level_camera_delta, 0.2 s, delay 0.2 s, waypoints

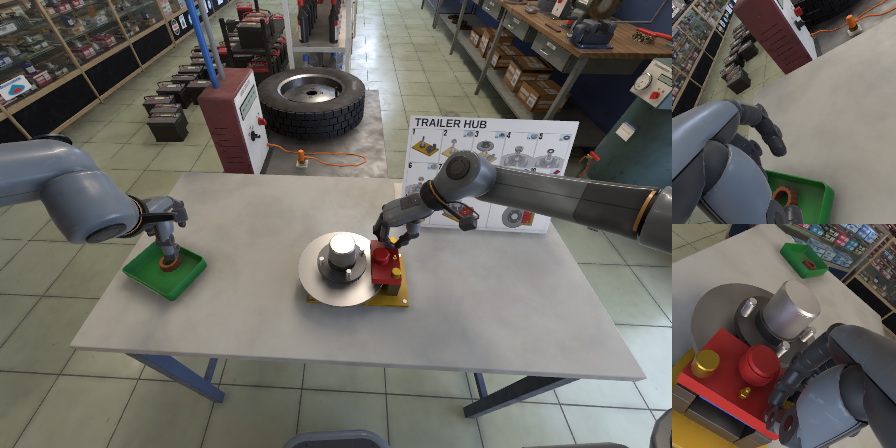R 135 514 396, 0 100 -1, -100 1 8, 3, tips 21 39 121, 24 53 122, 6 64 125, -14 43 56. L -321 441 351, 0 100 1, 29 1 -96, 29, tips 18 -16 108, 27 -78 109, 6 -44 75, -13 -40 66. Head -2 49. Camera 1480, 0 75 66, 100 0 0

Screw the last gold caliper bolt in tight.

R499501507502511501509t500496500i500505500m500504500r500500500 L500502504499500500501t500501501i500500500m500500499r500500500
